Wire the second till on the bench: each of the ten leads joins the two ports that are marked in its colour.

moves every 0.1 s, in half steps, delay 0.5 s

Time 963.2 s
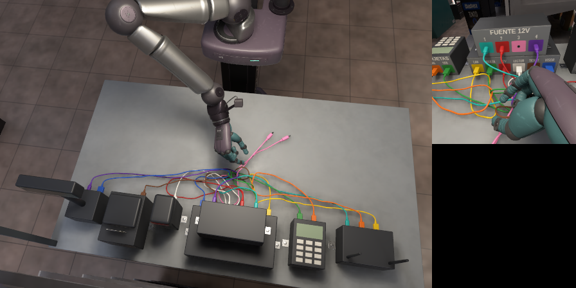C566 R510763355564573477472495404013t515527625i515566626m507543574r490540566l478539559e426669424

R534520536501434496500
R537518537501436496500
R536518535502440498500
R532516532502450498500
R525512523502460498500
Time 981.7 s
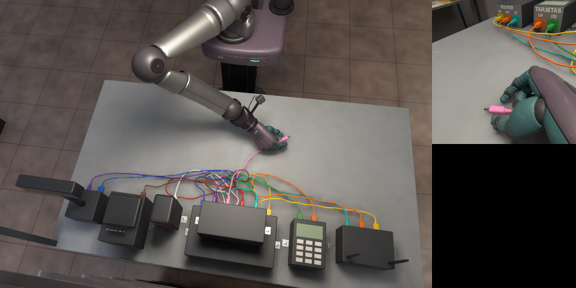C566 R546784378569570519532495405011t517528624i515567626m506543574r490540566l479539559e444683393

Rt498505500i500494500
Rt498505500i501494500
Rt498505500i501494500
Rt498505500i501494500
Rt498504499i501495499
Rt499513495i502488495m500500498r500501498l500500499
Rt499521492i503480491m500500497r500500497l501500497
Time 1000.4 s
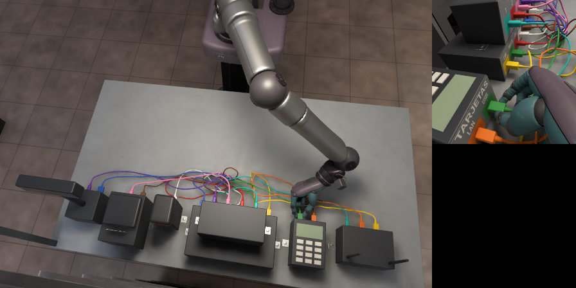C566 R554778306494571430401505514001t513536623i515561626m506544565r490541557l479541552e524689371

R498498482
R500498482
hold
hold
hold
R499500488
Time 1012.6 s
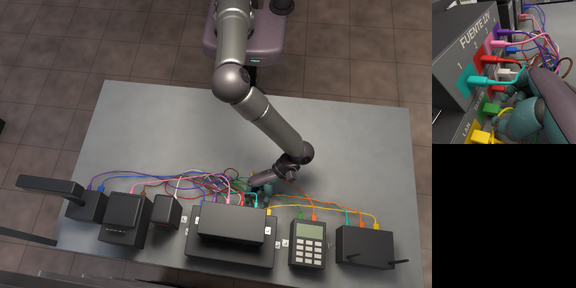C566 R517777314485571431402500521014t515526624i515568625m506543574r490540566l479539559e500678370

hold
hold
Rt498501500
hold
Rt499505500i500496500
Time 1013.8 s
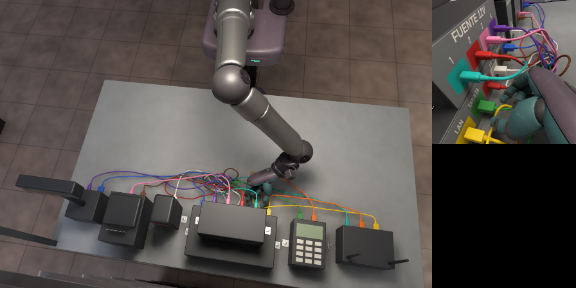C566 R518778316486571431402500520012t516526625i515564625m506543574r490541566l479539560e500678370

Ri501494500
Ri500494500
Rt499502500i501493500
Ri501492499
Rt499507499i501492498l500500499
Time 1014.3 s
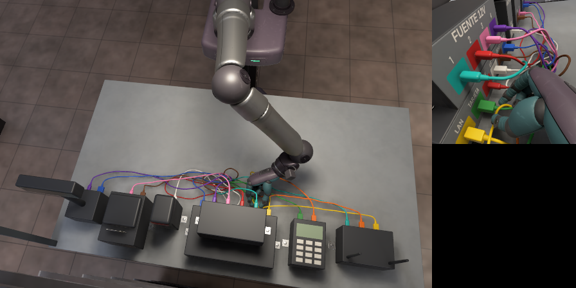C566 R518778316486571431402500520007t516528625i516559626m506543574r490541566l479539560e500678370

Rt500515496i502486495m500500498r500500498l500500498
Rt501521494i503482492m500500497r500500497l500500497
Rt501519494i503481492m500500497
Rm500500497r500500497l501500497
Rm500500497r500500497
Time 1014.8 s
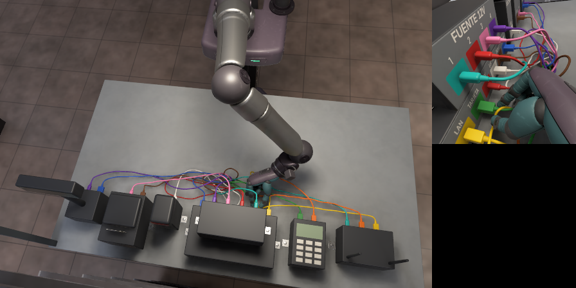C566 R517779316486571431402500520006t516527625i517553626m506543574r490541566l479539560e500678370

Rm500500497l501501498
Rt501517494i501483492m500500497r500500497l500500498
Rm500500497l500500498
Rt501517495m500500497r500501497l500500498
Rm500500497l500501498
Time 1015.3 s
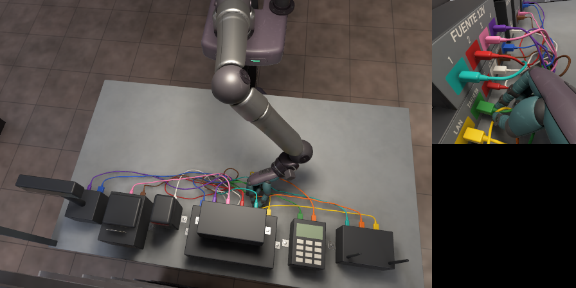C566 R517779316486571431402500520000t516533624i519550625m506543570r490540562l479539556e500678370

R498498500m500501498
R496498499m500501498r499501498l500501499
R491496496m500501499l500501499
R490496494i503482492r499501499
R494496489r500502499l500501499
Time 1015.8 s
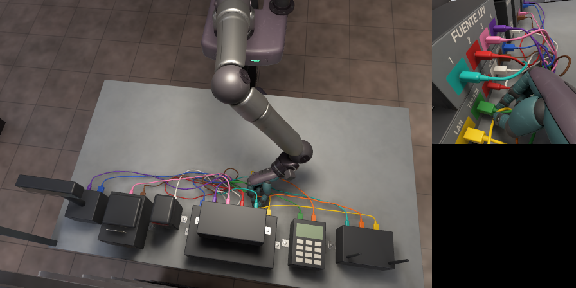C566 R517778316486571431402500520000t515534624i517550625m506544564r491541558l479540552e500678370

R495498487
R497500486
R499500484t504512496i501488495l500500501
R498500480t504507498i500493497m500500502r500499502
R499502478m500499503r500498503l501499503
R499502476m500499504r500498504l501499503
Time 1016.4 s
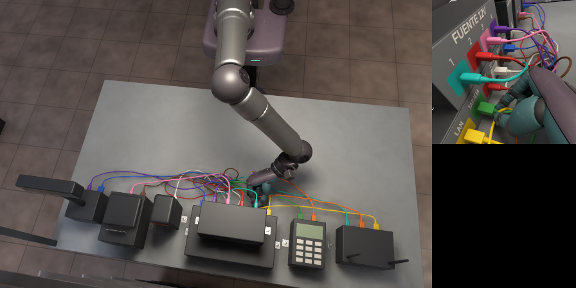C566 R517778316486571431402500520000t512533624i518549625m506545563r490543556l478541551e499678370

Rl501499503
Rm500500502r500500502
hold
Rm500500501
Rm500500501
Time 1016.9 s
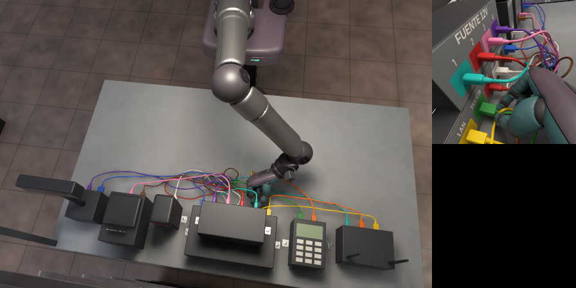C566 R517778315485571431402500521000t512533624i517550625m506544565r490542558l478541553e500678370

hold
hold
R495500477
R493500477
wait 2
R495500477
R493498477i502491497
R489496476t504509498i502490496m500500499
Rt504510498i502488496r500500499l500500499
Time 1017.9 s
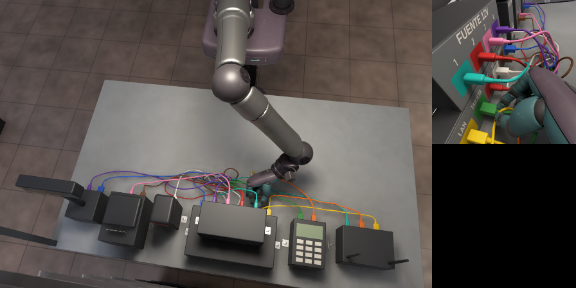C566 R517778315485572432402500521000t512534624i517550625m506544568r490542560l479540555e500678370

Rt504512497i502488495m500500498
Rr500500498
Rt504508498i501493497r500500499
Rm500500501r500500501
Rl501500501
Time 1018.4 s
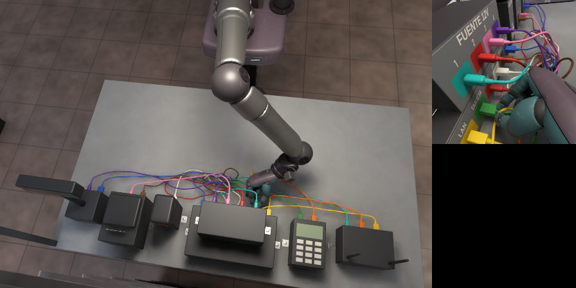C566 R517777315486572432402500520000t512533624i517549625m506544568r490542560l479540555e499677370

R492500481m500500502
R493500485t504509498i501491497m500500501
R496500491
R497500497t505510498i502491497m500500499r500500499
R498500500t504509498i501492497
R499500504t504510498r499500500
R499498506m500500501r500500501
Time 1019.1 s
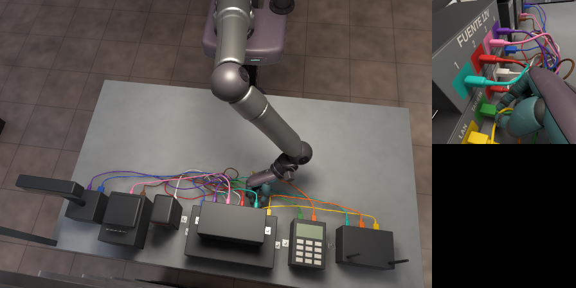C566 R517777315486572432402500520000t511532624i517549625m506544568r490542560l479540555e499677371

hold
Rt503510498
R499500504
Ri501492497m500500499
Rt503510498m500500498r499500499l500500499
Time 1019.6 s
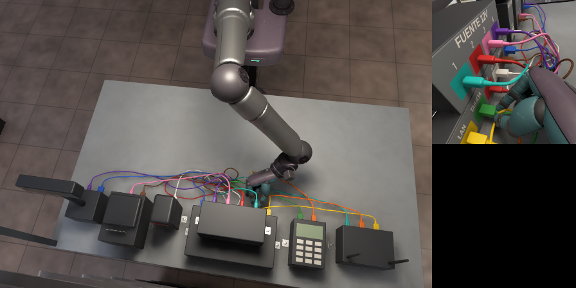C566 R516777316486571431402500520000t512532624i517548625m506544568r490541560l479540555e499677370

Rr499500498
Rm500500498r500501498l500501498
Rt502510498i501492497
hold
Rt502507498i501496499m500500501r500499501l501500501
Rt502501499i499507501m500500505r500498503l501499504
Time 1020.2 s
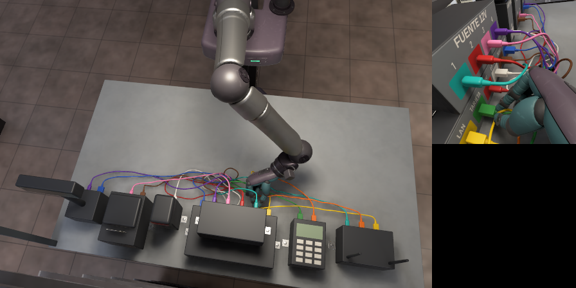C566 R517777316486571431402500520000t513533625i517548625m506544567r490541560l479540554e499677371

Rt502496499i498516501m500499507r500499503l500499503
Rt501495500i497519501m500500506r500498504
Rt501495500i498517498m500500504r500498503l500499503
Rt501496500i499507499r500499503
Rt502498500i500501500l500500504
Rl500500504
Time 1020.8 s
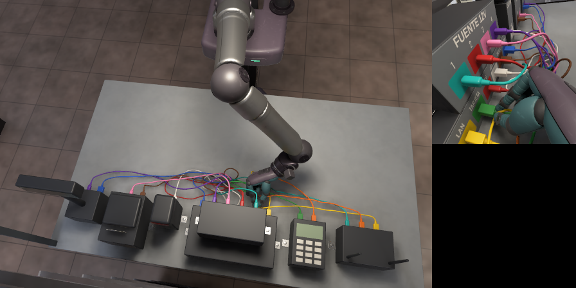C566 R517777316486571431402500520000t514533625i517549625m506544569r490541561l479540555e499677371

Rr500501501
R498496502t501501500
R501484514l501500501e492494502
R506468529500502500500
R517448550t500502500l501500500
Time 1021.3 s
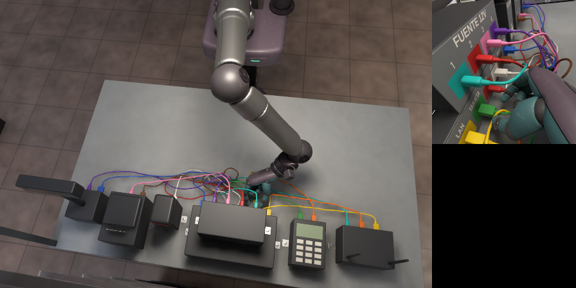C566 R517777316486571431402500520013t515527624i515567625m507543574r490539565l479539559e499677371

R526432564500504500500
R529414565t499501500l500500499
R524398556l500500498
R509396525
R494406491500502500500
